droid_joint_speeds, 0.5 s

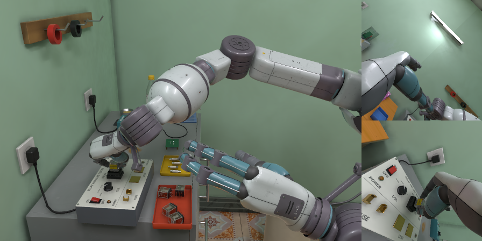R joints 143 11 -115 76 -121 85 -123, 938 -50 912, 3 -61 -79, 100 -1 5, 11, tips 21 35 153, 23 78 155, 9 56 78. L joints 43 28 22 143 40 -43 82, 628 297 1139, 66 -74 10, -66 -64 -39, 119, tips 21 13 152, 30 -130 154, 6 -130 154. Torso joints 278. Camera 657 797 1405, 7 -92 -37, -100 -8 -1

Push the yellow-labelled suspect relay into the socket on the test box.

[-0.01, -0.02, -0.02, 0.01, -0.06, 0.06, 0.17, 1.00, 0.007, 0.042, -0.023, 0.010, -0.040, -0.025, 0.000, 0.001, 0.002, 0.00, 0.00, 0.00, 0.00, 0.00, 0.00, 0.00, 0.00, 0.000, 0.000, 0.000, 0.000, 0.000, 0.000, 0.000, 0.000, 0.000, 0.000]
